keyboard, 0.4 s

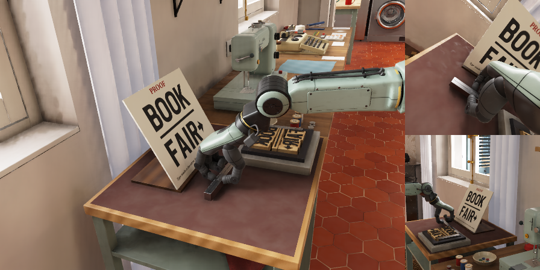R 13 473 696, 0 100 0, -89 0 46, 5, tips 22 38 129, 24 72 131, 8 52 90, -13 49 80. Base. Camera 484, -3 44 90, 100 6 0

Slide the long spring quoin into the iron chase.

> r9 x5 thumb 1 8 -3 index 1 -8 -4 middle 0 0 -6 ring 0 0 -6
